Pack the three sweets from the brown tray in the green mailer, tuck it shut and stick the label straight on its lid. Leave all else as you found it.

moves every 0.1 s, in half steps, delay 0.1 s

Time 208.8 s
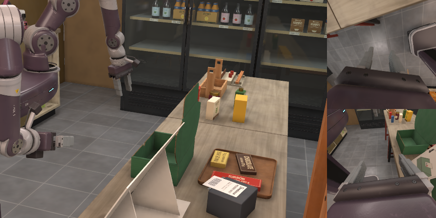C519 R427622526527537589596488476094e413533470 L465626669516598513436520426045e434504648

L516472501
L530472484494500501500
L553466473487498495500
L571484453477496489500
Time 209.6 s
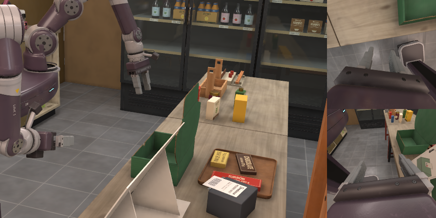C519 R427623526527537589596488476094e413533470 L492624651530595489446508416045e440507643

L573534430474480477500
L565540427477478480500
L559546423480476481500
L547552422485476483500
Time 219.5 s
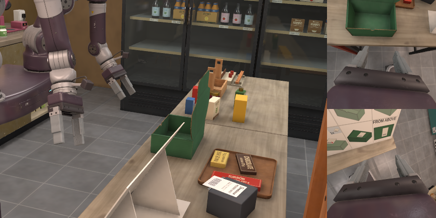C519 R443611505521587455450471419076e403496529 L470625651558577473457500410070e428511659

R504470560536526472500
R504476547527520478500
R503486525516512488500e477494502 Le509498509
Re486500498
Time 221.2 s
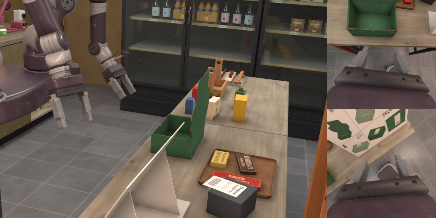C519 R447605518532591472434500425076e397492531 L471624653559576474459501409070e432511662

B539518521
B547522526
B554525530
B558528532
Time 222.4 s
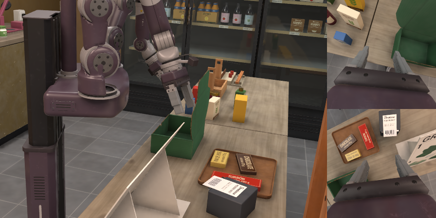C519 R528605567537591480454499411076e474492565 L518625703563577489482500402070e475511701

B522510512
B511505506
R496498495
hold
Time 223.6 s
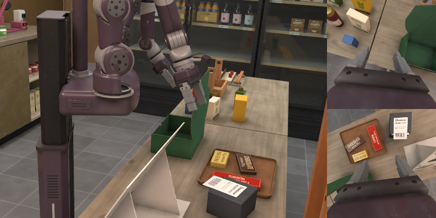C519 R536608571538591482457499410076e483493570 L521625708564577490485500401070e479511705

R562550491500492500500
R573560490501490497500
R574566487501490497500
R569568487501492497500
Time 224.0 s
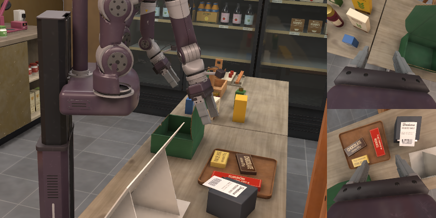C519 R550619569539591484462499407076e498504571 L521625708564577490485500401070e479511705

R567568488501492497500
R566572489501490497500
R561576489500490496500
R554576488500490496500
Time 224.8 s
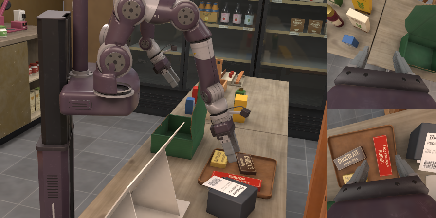C519 R569647566541590487471500404076e515532569 L521625708563577490485500401070e479511705

hold
hold
hold
hold
R499498498
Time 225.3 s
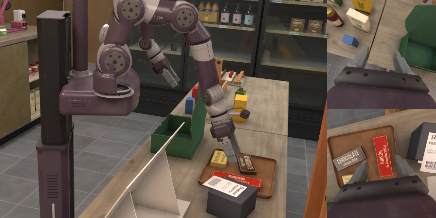C519 R569647566542590487471500404076e515532569 L521625708563577490485500401070e479511705

R500496500
hold
hold
hold
R505524496500500500497
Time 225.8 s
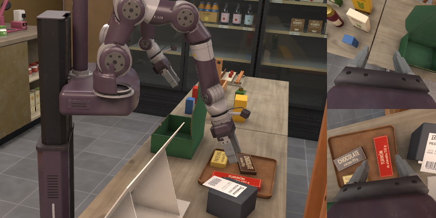C519 R569646566542590487471500404076e515532569 L521625708564577490485500401070e479511705

R510550493
R511562490
R511560490
R508550494
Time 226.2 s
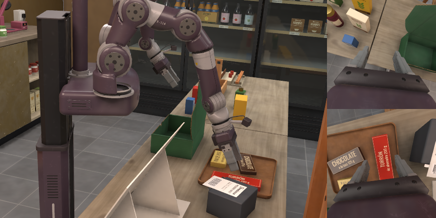C519 R572658565541590487471500404073e519543569 L521625708563577490485500401070e479511705

R506540495
R506532495
R507528497
R504518498
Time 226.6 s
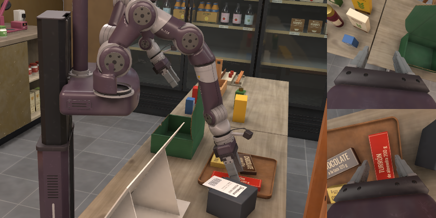C519 R573665564541590487471500404073e520551568 L521625708564577490485500401070e479511705

hold
hold
hold
hold
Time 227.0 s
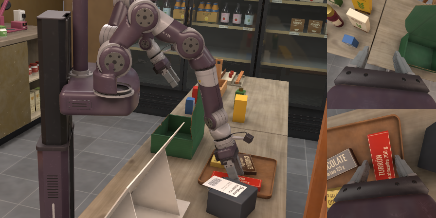C519 R574667564542590487471500404073e520552568 L521625708564577490485500401070e479511705

R499498498500500500461
hold
hold
hold
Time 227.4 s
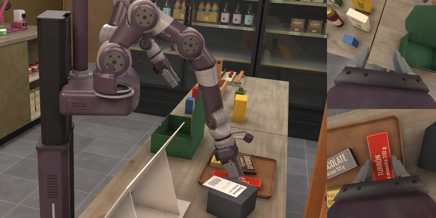C519 R574667564541590487471500404056e521552568 L521625708564577490485500401070e479511705

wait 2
R497472499
R497444499502498499500
R493424503502492499500
R486414509500484500500
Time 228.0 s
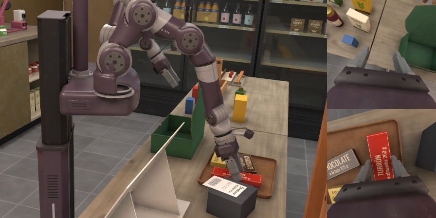C519 R573658565542590489473501404055e518543568 L521625708563577490485500401070e479511705

R476404520500470500500
R469396528500460500500
R463394533501454502500
R461396534499452503500
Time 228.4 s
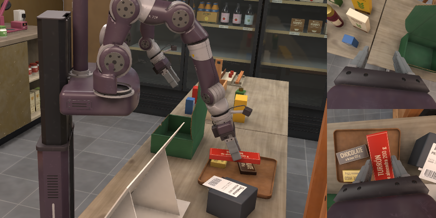C519 R569639569544590498494500400056e506525566 L521625708564577490485500401070e479511705

R460398537501450502500
R458398538501450502500
R454398539501450502500
R452400543501450502500e441426497 Le499500498
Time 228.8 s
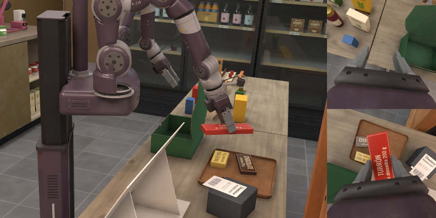C519 R559615578541590514534500406056e492509565 L521625708563577490485500401070e479511705

R449404546501450502500
R446406550501450502500
R442412554501450502500
R438416560501450502500
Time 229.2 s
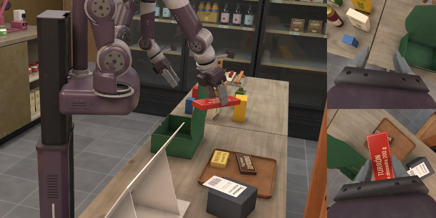C519 R548596589534590528564499423055e478497564 L521625708564577490485500401070e479511705

R432426567500450500500
R429440575501450502500
R427466585503450501500
R430490591503452501500
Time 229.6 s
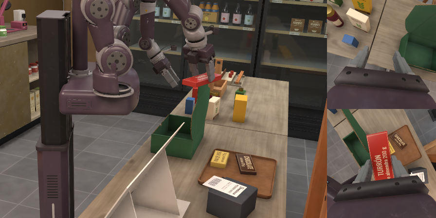C519 R536584602524590536585499447055e468491564 L521625708564577490485500401070e479511705

R436522590503460501500
R447548585502468504500
R462568578503480501500
R472580571
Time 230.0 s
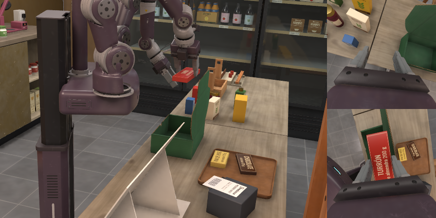C519 R523593623513590541596499471055e474494569 L521625708564577491485500401070e479511704

R480590560503498501500
R485594553
R492598548e549562566
R497600546e549564572
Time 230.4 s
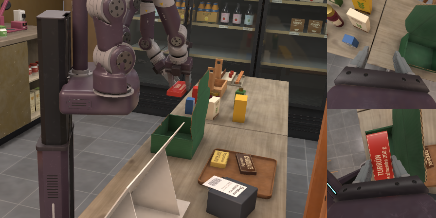C519 R520611634512590542596500472055e485505583 L521625708564577491485500401070e479511704

R504602540e536582558 Le499502498
R505600538
R504584531
R502564523
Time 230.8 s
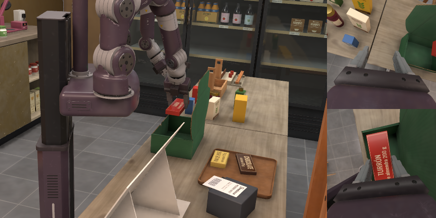C519 R521633643512590542596500472055e492522593 L521625708563577491485500401070e479511704

R502536513
hold
hold
hold
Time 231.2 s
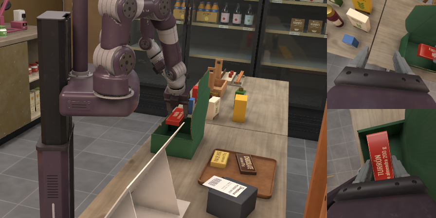C519 R522639646512590542596500472055e492527595 L521625708564577490485500401070e479511704

hold
hold
R503526496
R507554497
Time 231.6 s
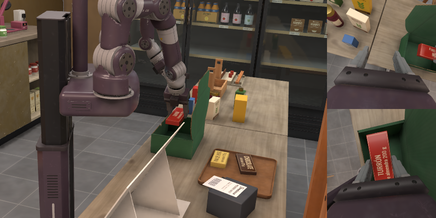C519 R522641646512590542596500472055e493529595 L521625708564577490485500401070e479511704

R511578495500500500500
R513586494
R510580493
R506568495e510564506 Le501500502
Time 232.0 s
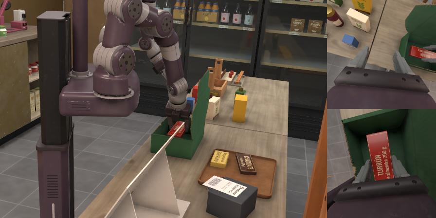C519 R525659646511590542596501472055e496546597 L521625708564577490485500401070e479511704

R502550495e509546509 Le502500504
R500534496e506530508 Le503500505
R498514496
R498504496500500500517
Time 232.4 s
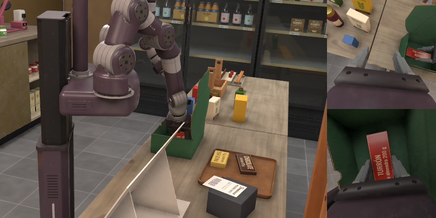C519 R525667645512590542596500472058e497553598 L521625708564577490485500401070e479511705

hold
hold
hold
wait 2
R496468495
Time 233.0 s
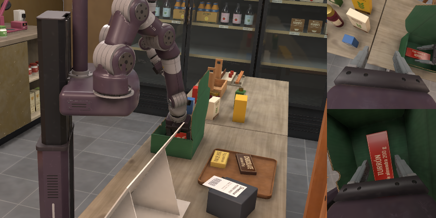C519 R525667645512590542596500472072e498553598 L521625708564577490485500401070e479511705

R490436489
R486410484
R482400480500500500506
R476398467500498500500
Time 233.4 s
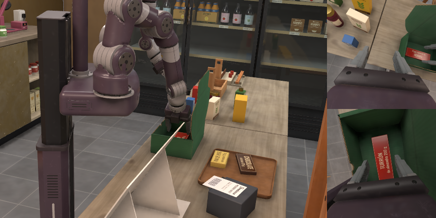C519 R523650643512590542596500472078e494537594 L521625708564577490485500401070e479511705

R470402455e474402464 Le498500501
R466410441500496500500e472408456 Le499500498
R467416434501496502500e471412452 Le498500496
R468418429501494502500
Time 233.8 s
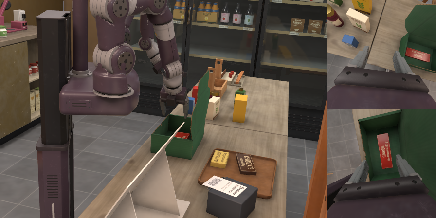C519 R517631632512589543597499474078e487518584 L521625708564577490485500401070e479511705

R477418427501494502500
R488420424501494502500
R501424422501494502500
R520432420501494502500
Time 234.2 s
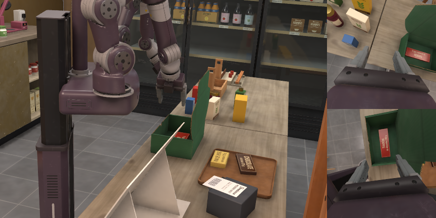C519 R514614616511588546598500478078e481501572 L521625708564577490485500401070e479511705

R540444421501494502500
R562460426501494502500
R581478433500494500500
R595496444502494499500
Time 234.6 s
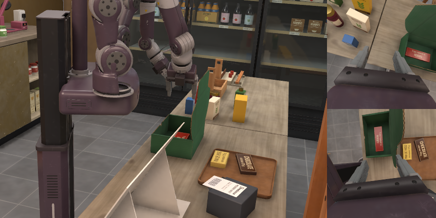C519 R526604601508588547598500483078e485495566 L521625708564577490485500401070e479511705

R600512455502496499500
R603526465502496499500
R602536472501494497500
R600544482501494497500
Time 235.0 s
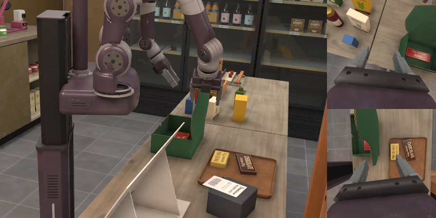C519 R547609594506587549599501487078e504503563 L521625708564577490485500401070e479511704

R598552487501496497500
R594558493501496497500
R591564497503496496500
R585568502503496496500
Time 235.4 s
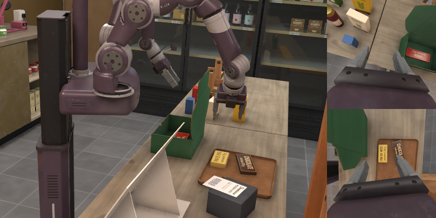C519 R567621593504586550600501491078e522517562 L521625708564577490485500401070e479511704

R580574504503496496500
R575580509503496496500
R568582512503496496500
R546576514
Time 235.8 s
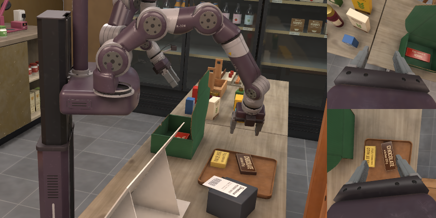C519 R583638595502585552600501495078e535537563 L521625708564577490485500401070e479511704

R526562512501500497500
R508536507
R501512502
hold
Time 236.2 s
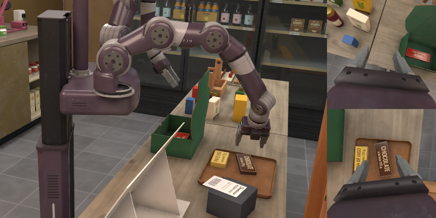C519 R586646597502585552600500495078e538546564 L521625708564577490485500401070e479511704

hold
R499524503502500499497
R499550507
R498562510500500500500
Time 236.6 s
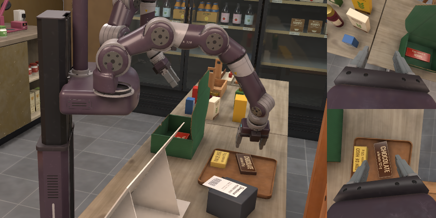C519 R586653598502585553600500496075e539551564 L521625708564577490485500401070e479511704

R500558509
R499550507
R497540508
R497532508
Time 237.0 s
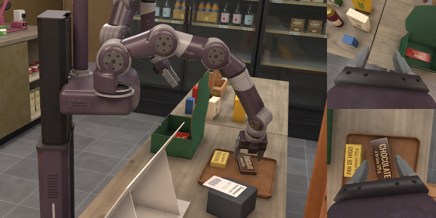C519 R587662599502585553600500496075e541560566 L521625708564577490485500401070e479511704

R499528507
R499518503
hold
R499498498
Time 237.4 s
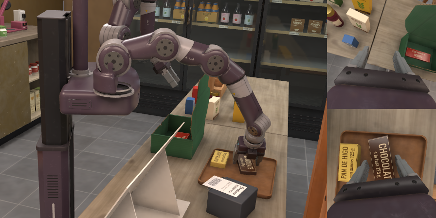C519 R586667601502585553600500496075e541564566 L521625708564577490485500401070e479511704

hold
R499498498500500500461
hold
hold
hold
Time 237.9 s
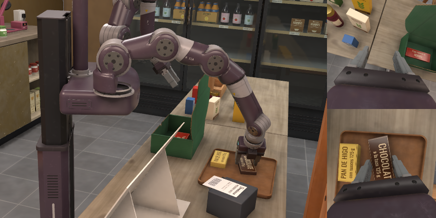C519 R587667601502585553600500495057e541564566 L521625708564577490485500401070e479511704

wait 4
R497498499
hold
hold
R497470499
R496442500
R492422502
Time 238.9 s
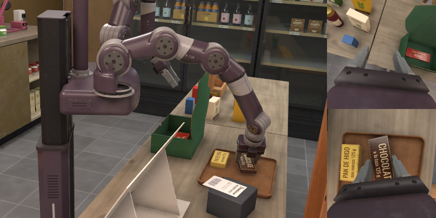C519 R586661601503585553600500495057e540559566 L521625708563577490485500401070e479511704

R486416504500500500500
R478404510500502500500
R471394518501504502500
R466388521501504502500
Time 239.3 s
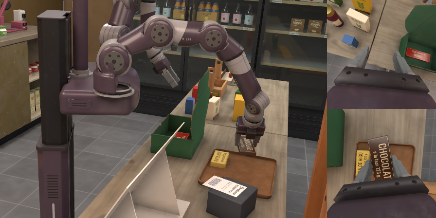C519 R583642603504585552600499493057e536540568 L521625708563577490485500401070e479511704

R464390522501504502500
R462390522
R460392523501502502500
R456394525500504500500
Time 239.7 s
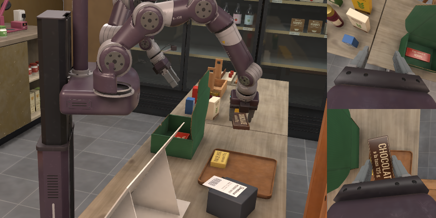C519 R574618608506585552599499489057e525521570 L521625708563577490485500401070e479511704

R453396527500504500500
R448398531501504502500
R445402533
R439408535501502502500
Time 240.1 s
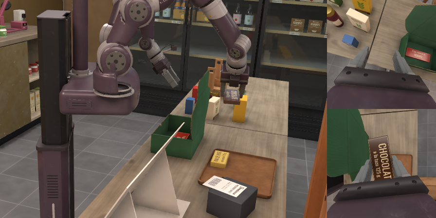C519 R565600614508585552599499487057e510505572 L521625708564577490485500401070e479511704

R434414538500504500500
R426422544500504500500
R419432549503504501500
R410456553501504502500
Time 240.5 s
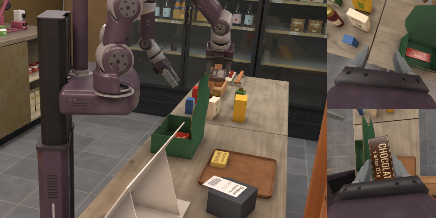C519 R550584623510585552599499483057e492495572 L521625708564577490485500401070e479511704

R407478557501504502500
R409510556
R417540555503504501500
R429566547
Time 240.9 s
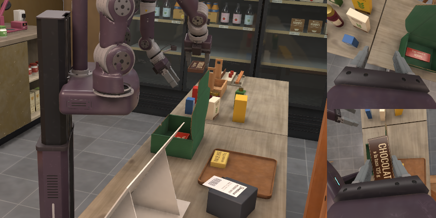C519 R532586635511585551598499480057e482492575 L521625708564577490485500401070e479511704

R443582538501504502500
R456594529500504500500
R466602523500504500500
R476606516502504499500
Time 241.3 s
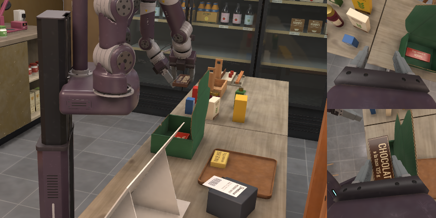C519 R523605643512585551597500477057e485502583 L521625708563577490485500401070e479511704

R485610511502506499500
R493610508
R498608505500504500500
R501592502500504500500
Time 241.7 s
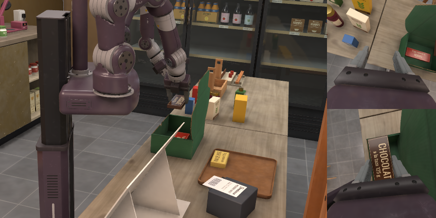C519 R521632646513585550596501474057e488522588 L521625708564577490485500401070e479511704

R500570500501504497500e506562513
R499538498e503536507 Le499502498
Re502512504
hold
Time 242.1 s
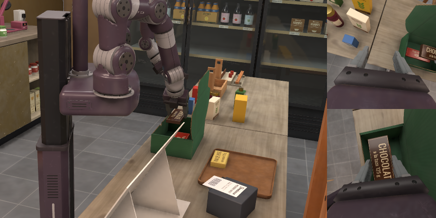C519 R522639646515585551596499472057e489530590 L521625708564577490485500401070e479511704

hold
R504522498
R507548497
R511566495e525554519
